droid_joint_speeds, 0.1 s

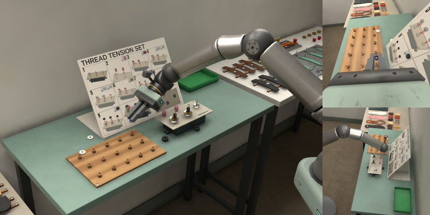R joints 47 55 6 72 62 57 65, 661 -341 935, 68 44 -58, 55 -84 1, 11. Torso joints 517. Base. Camera 745 866 1685, -13 -85 -50, -99 13 4

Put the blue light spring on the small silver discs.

[0.29, -0.06, -0.07, 0.02, -0.27, 0.55, -0.22, 0.92, 0.000, 0.000, 0.000, 0.00]
